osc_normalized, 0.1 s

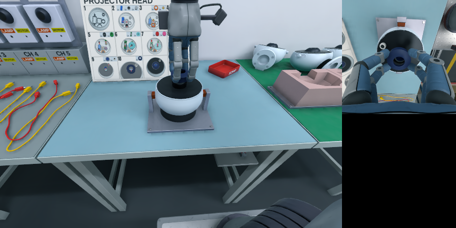R 664 134 900, 0 0 -100, -100 -6 0, 38, tips 19 -27 146, 18 27 146, -18 27 146, -18 -27 146. Base. Head -4 43. Camera 317 184 1071, 73 -5 -68, -7 -100 0

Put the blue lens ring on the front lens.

[-0.003, 0.002, -0.007, 0.000, 0.000, 0.000, 0.63, 0.000, 0.000, 0.000, 0.000, 0.000, 0.000, 0.000, 0.000, 0.000, 0.000, 0.000, 0.000, 0.000, 0.000, 0.000, 0.000, 0.000]
